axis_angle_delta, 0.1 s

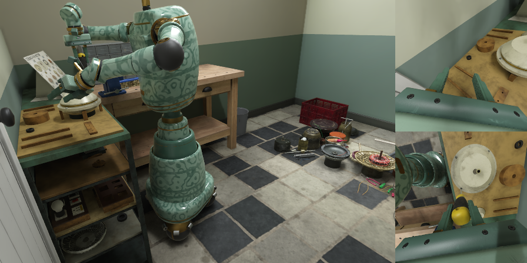R 392 -125 1081, 0 2 -100, 99 11 0, 32. L 525 192 994, 71 -53 -47, -71 -58 -41, 56. Base. Camera 487 1223 1237, -42 -80 -42, -87 49 -5

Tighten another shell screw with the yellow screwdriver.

right position: 0.0 0.1 -0.6; rotation: 0.00 0.00 1.00 4.0; gripper: 0.0
left position: 0.0 0.0 0.0; rotation: 0.12 -0.92 0.36 0.1
